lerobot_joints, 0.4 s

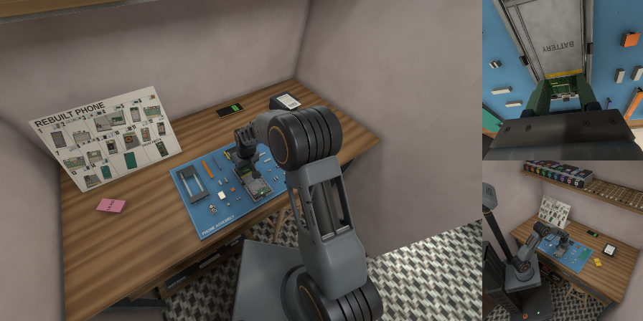R joints -30 40 100 0 41 -11, 469 238 36, 0 0 -100, -65 76 0, 46. Torso joints 525. Base. Head 10 53. Camera 13 179 695, 60 10 -80, 17 -99 0
{"j1.pos": -30.2, "j2.pos": 39.8, "j3.pos": 99.7, "j4.pos": 0.0, "j5.pos": 40.5, "j6.pos": -10.6, "grip.pos": 49, "t1.pos": 525.3, "forward.pos": 0.0, "left.pos": 0.0, "turn_left.pos": 0.0, "pan.pos": 9.6, "tilt.pos": 52.7}

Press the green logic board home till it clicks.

{"j1.pos": -30.2, "j2.pos": 39.1, "j3.pos": 99.9, "j4.pos": -0.2, "j5.pos": 41.0, "j6.pos": -10.4, "grip.pos": 28, "t1.pos": 525.7, "forward.pos": 0.0, "left.pos": 0.0, "turn_left.pos": 0.0, "pan.pos": 9.6, "tilt.pos": 52.7}
